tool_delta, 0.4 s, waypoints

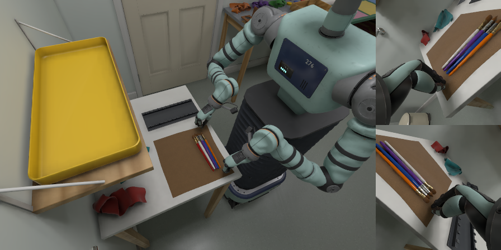R 85 682 502, 0 100 -1, -90 -1 -43, 0, tips 12 36 104, 19 43 106, 3 42 105. L 176 682 300, -1 100 0, 92 1 39, 0, tips 11 -35 104, 19 -42 105, 3 -42 105. Base. Camera 709, 2 80 59, 100 -3 0

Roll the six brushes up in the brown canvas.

R505485487483504490559t500466500i500533500m500529501 L506515487517505511560t501533499i500466501m500471500
